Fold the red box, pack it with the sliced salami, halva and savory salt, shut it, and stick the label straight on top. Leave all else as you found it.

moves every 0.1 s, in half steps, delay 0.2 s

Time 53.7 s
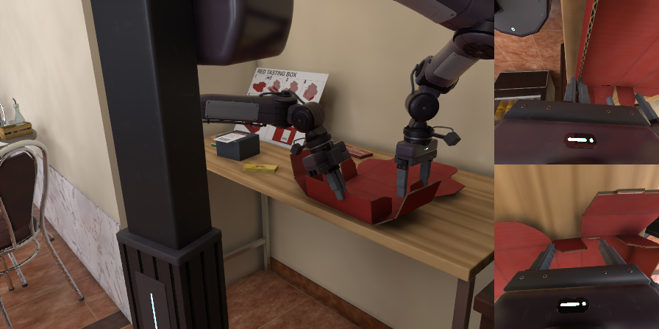C520 R598608493497600497422496438086e599507427 L556609488531590469580493560003e458546498

R463486474
R458488471
R456494468
R457500466
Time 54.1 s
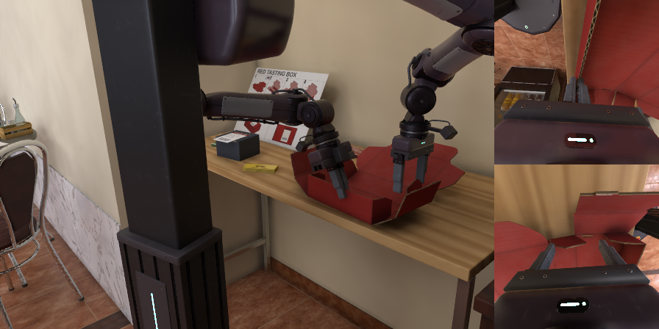C520 R594604490497600498422496438086e600506423 L556609489527590465580500560004e460545498

R455508466
R455514466
R458518469
R466520473
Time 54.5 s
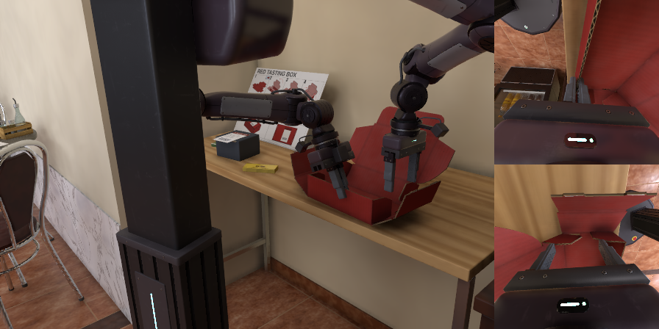C520 R587602485498600498422497438085e600505418 L556609488527590466580499560003e460545498

R478518482497500505500
R488514491500500502500
R495514495502500499500
R497514495503500495500
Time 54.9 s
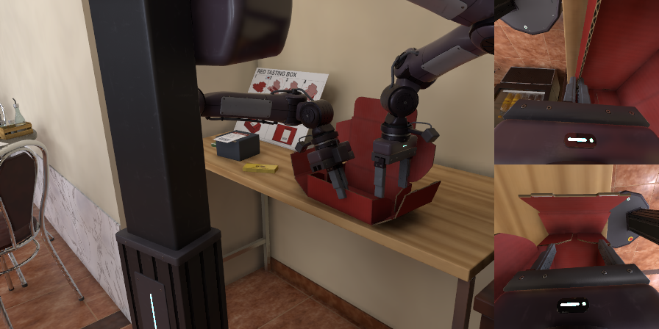C520 R581603481497600498422497438084e600506416 L556609488527590466580499560003e461545498

hold
hold
hold
L504500501500494498523
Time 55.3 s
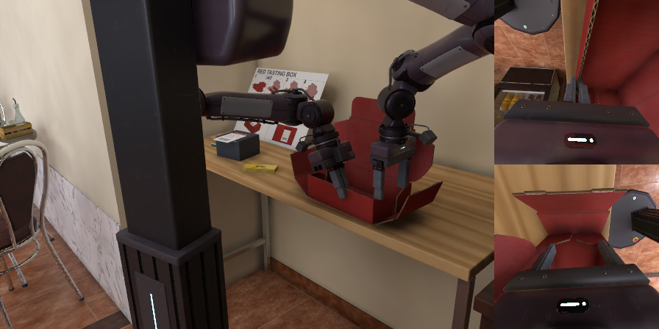C520 R581604481501600501422501438084e600506415 L556609489527590466580499560003e461545498

hold
hold
hold
R497510495500500500500 L502500500
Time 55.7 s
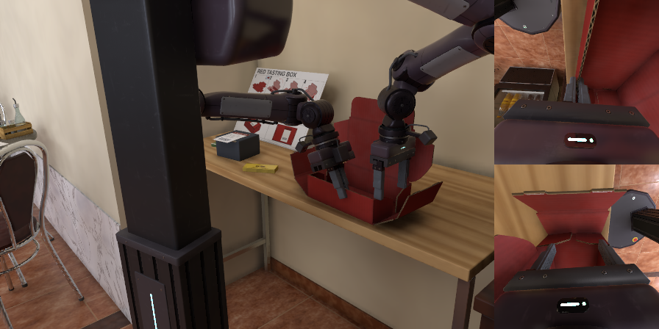C520 R581604481500600501422501438084e600506415 L557609489527590466579499561007e460545498

Re501498504
hold
hold
L495482505
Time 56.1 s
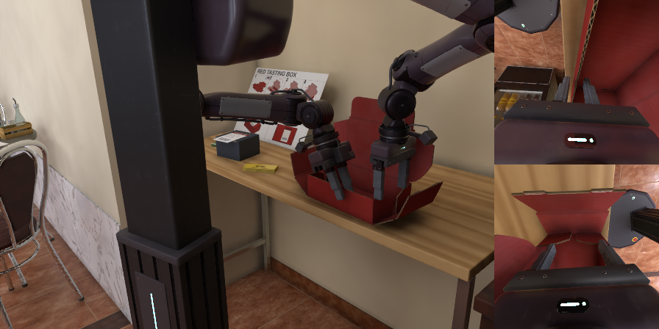C520 R581604481500600501422501438084e600505415 L557609489528590467578498562026e460545498

L483452516
L472446528496492499500
L462464538492478498500
L454480544490470498500
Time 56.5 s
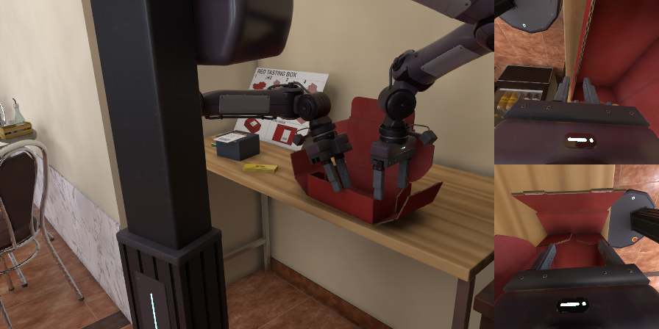C520 R581604481500600501422500438084e600505415 L554601492530589467576498565026e458546496

L449486545488466497500
L452488543489464495500
L452490543489464495500
L451492545488466497500e459502473
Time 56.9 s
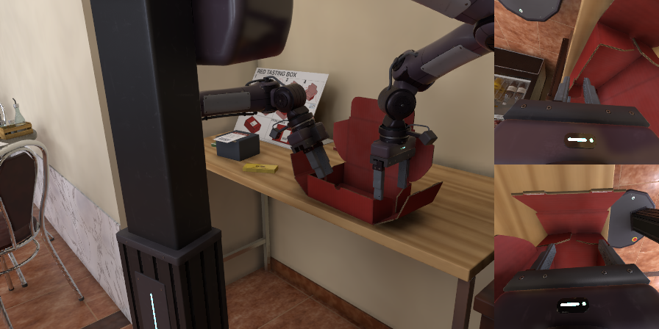C520 R581604481500600501422500438084e600505415 L544598502541586469558502582026e447548491

L453494546488466497500
L455498546488466497500
L455504548491466496500
L455506548491464496500
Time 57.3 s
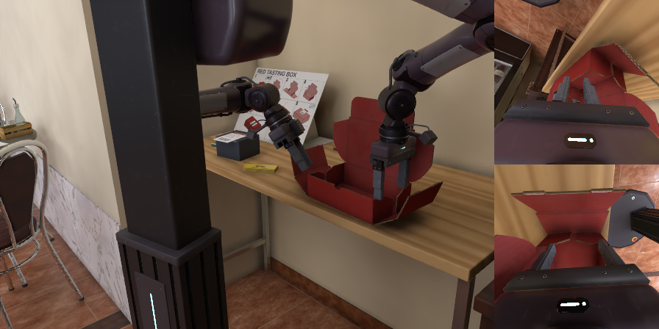C520 R581604481500600501422500438084e600505415 L534596513551582474534509594026e438548486

L457508547489464495500
L459510547488466497500e483496477
L457510547490466498500
L457510547491464496500
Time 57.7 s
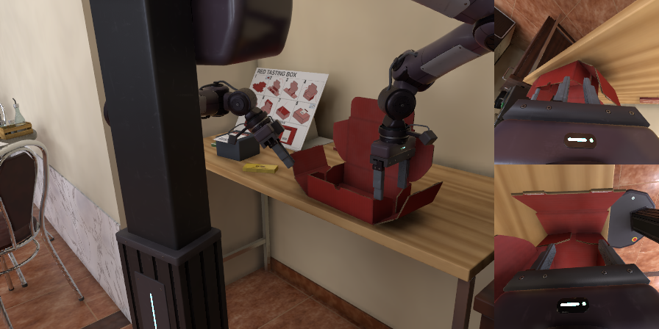C520 R581604481500600501422500438085e600505415 L524598524559579482509516598026e432547481

L457510547491464496500
L462510546488464497505
L467510547488466497500
L480510546489466495513
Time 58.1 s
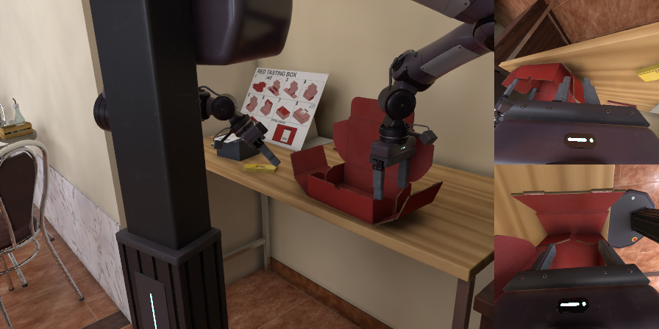C520 R581604481500600501422500438085e600505415 L515600534565576493482524595026e428546476

L499508545491466496500e524502487
L517504539490464498507
L529502530490464498500
L537502524492470498500
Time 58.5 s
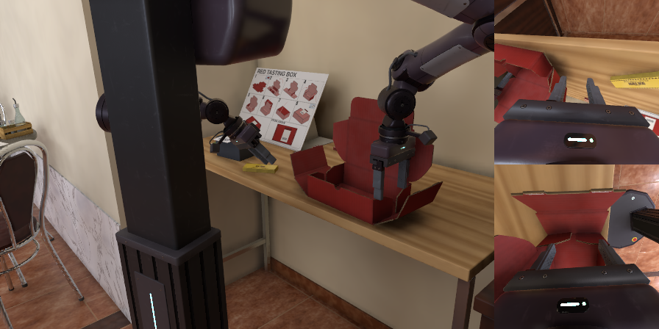C520 R581604481500600500422500438084e600505415 L514602544567574504459533585046e433546474

L542502523494482499500
L545500526499492498500
L547498526
L547498526500498500503
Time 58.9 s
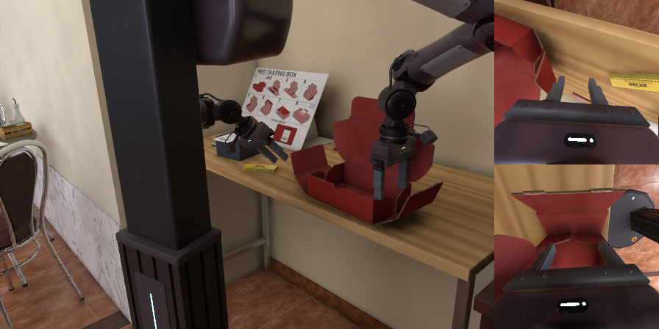C520 R581604481500600501422500438084e600505415 L524603550568573511447538576046e439547475

L547500524500500500503
L548504521500500500503
L549508519502500500503
L544506505500500500503
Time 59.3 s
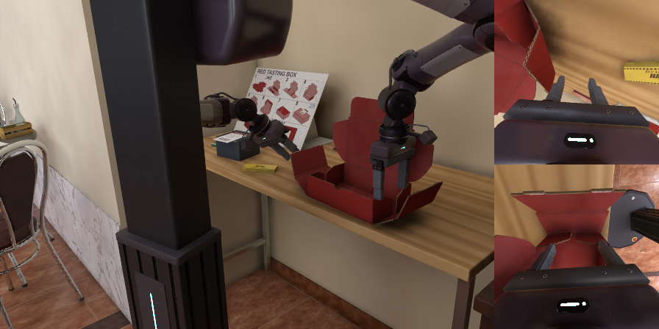C520 R581604481500600500422500438084e600505415 L535603555568573511447538576046e446548482

L535500482495500497500
L530490462493500494500
L533478451492500492500e505498481
L537474445489500493500e500498485
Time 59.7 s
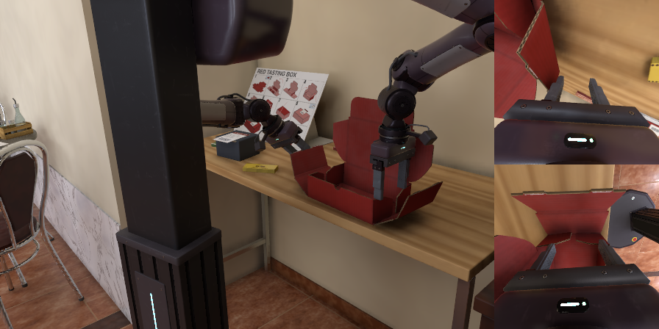C520 R581604481500600500422500438084e600505415 L544604553569572509448541575049e450547483

L540480440491500494500e500498484
L543490435491500494500e492500490
L546500431493500494500e491500496
L540516440495500497500e491502504
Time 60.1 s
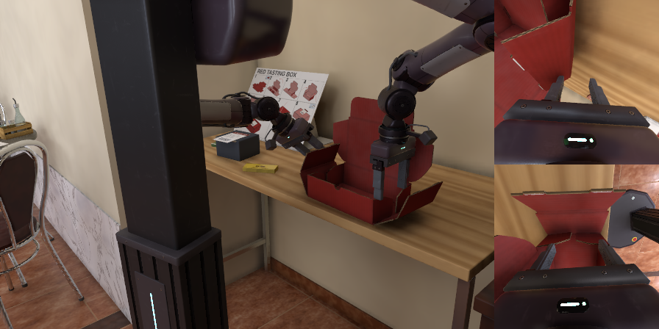C520 R581604481500600501422500438084e600505415 L553599540573569504450549571049e449547479

L528532455e495502511
L515534473505502503500
L508524485517502513500
L501518494526500519497
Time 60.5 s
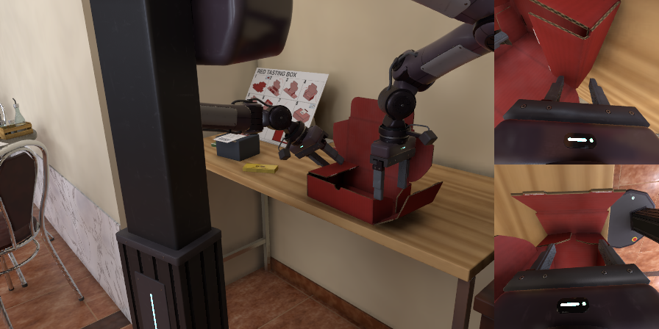C520 R581604481500600501422500438084e600505415 L559605530573568504450550571049e447547480

L500518498530500522500
L498522500530500522500
L498524501531500522492
L495526503530500522484
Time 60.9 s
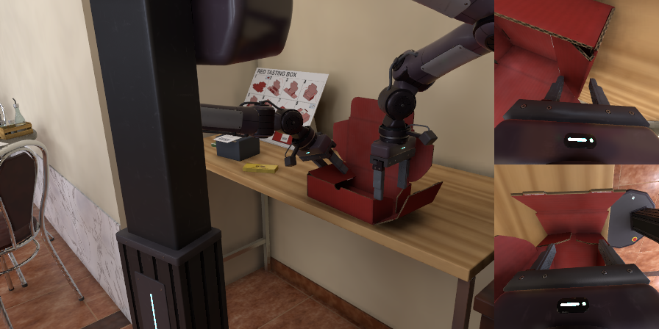C520 R581604481500600501422500438084e600505415 L560609529563576518445526579049e445548482

L494524507528500521500
L492518506524500519490
L491508510519498513500
L489504512514498510490
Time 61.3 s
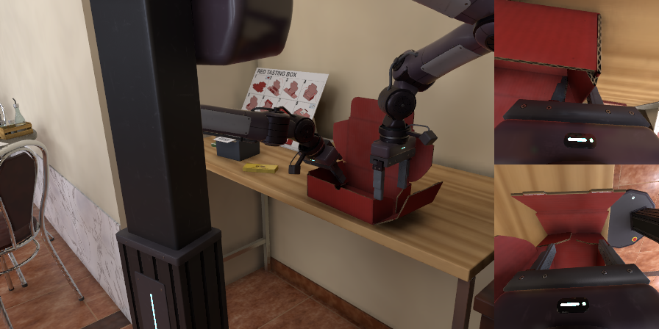C520 R581604481500600501422500438084e600505415 L560613529551579534443501582027e448548488

L488502514510498509490
L491500512511498507490
L491498512511498507490
L493498511507498504491
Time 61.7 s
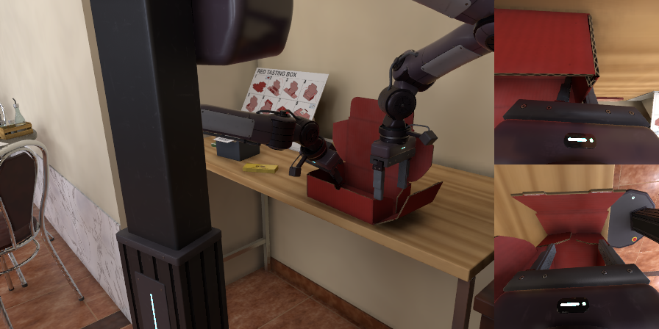C520 R581604481500600501422500438084e600505415 L558614531546579541443491582018e449548490

L496500509498498500491
L496500509491498494492
L494500509488498491500
L493500511492496492500
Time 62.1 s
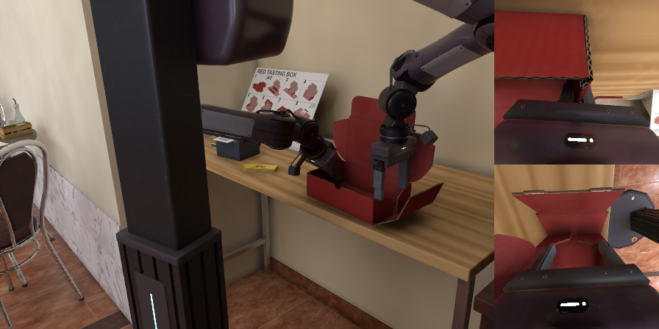C520 R581604480500600501422500437084e600505415 L558613531548579538444494583012e448548490

hold
L496496509500498498496
hold
hold
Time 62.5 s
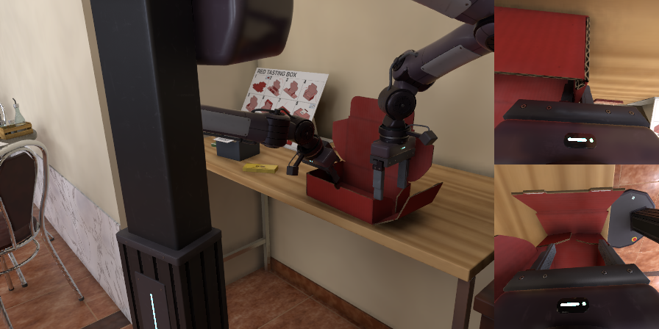C520 R581604481500600501422500437084e600505415 L558614531550579536443499582010e446548488

hold
hold
hold
hold
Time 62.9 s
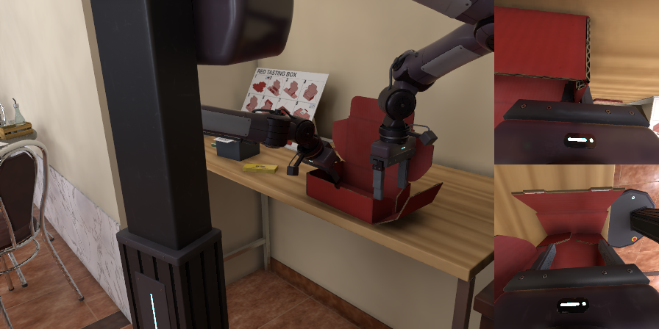C520 R581604481500600501422500437084e600505415 L558614531550579536442499582009e446548488

hold
R499502496504504491500
R499494496510506484500
R499486496511506480500
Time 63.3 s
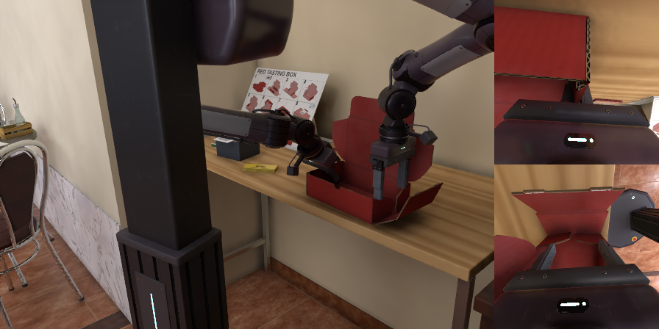C520 R581603481502600502421503438084e600505414 L558614532550579536442499582009e446548488

R498482493513506481464
R495474495519504480500
R498466493522502477500
R496464493524500477500
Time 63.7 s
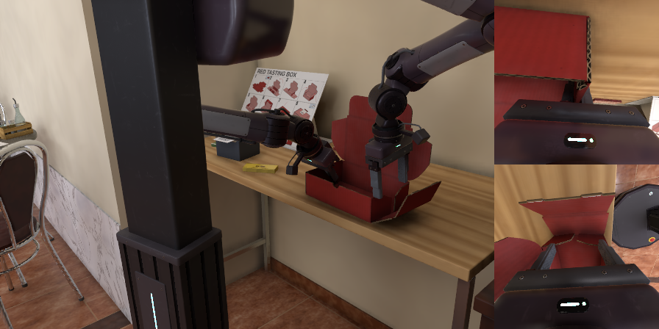C520 R581599480516598513420520443082e600502408 L557614533550579536442499582009e446548489

R498464493526502480500
R509472488522514493500
R522480485519524507500
R528486487517528513500
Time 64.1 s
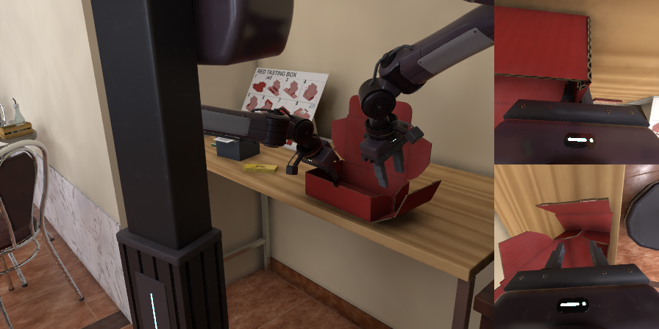C520 R582592478529591528421540453048e599495396 L557613532550579536443500582009e446548489

R526488486517528515500
R525488484517528515500
R525488482517528515500
R525488482517528515500
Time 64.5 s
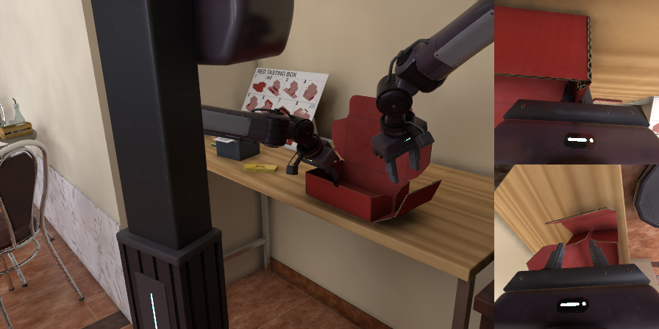C520 R588590475526590534410535476048e598487389 L558613532550579536443500582009e446548489

R523488481517528515500
R523488483517528515500
R523490483517528515500
R523492481517528515500
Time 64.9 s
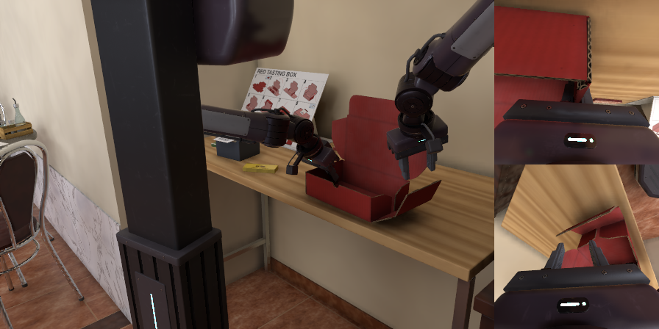C520 R594587471524588540403526501048e596479383 L558613532550579536443500582009e446548489

R524492479517528515500
R523494481515528512500
R521496481515528512500
R519500480517528515500
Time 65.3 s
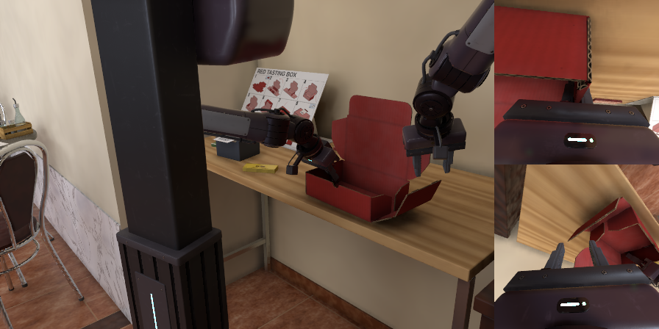C520 R600586467524586546404514524048e594473379 L558613532550579536443500582009e446548489

R522502479517528515500
R522506479517528515500
R518508480517528515500
R518512480517528515500
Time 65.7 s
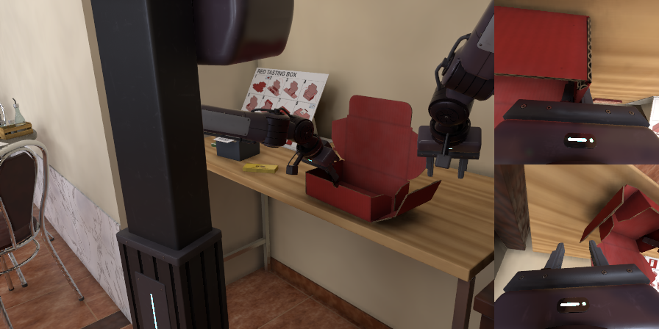C520 R605587462525582551411499545048e593471378 L558613532550579536443500582009e446548489

R515516483517528513500
R510522486517528513500
R506526491517528515500
R500530494515528514500
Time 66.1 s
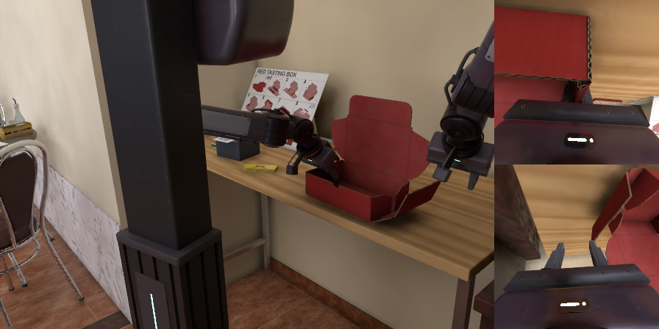C520 R609591459528578556424482562048e593472378 L558613532550579536443500582009e446548489

R492530498515528514500
R489528501515526512500
R491528504514522510500
R493526504507512506500
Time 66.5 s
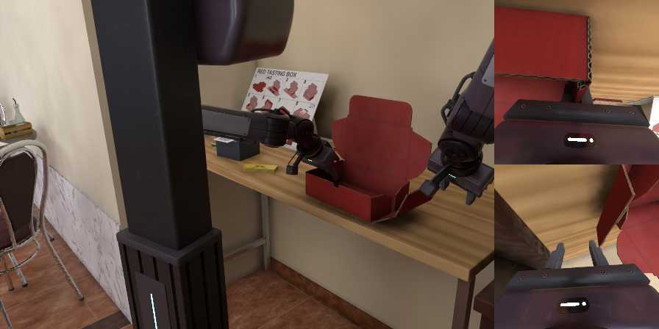C520 R609597458532574559441466573048e595480381 L558613532550579536443500582009e446548489

R493524504
R494522507
R493520511
R483506525504500501500
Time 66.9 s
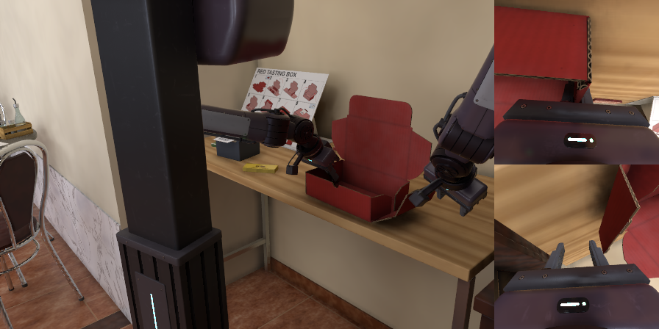C520 R608603459533573560446462575048e595486383 L558613532550579536443500582009e446548489

R469492540507500504500
R461480548509500506500
R458474553509500506500
R457474555509500506500e506512516
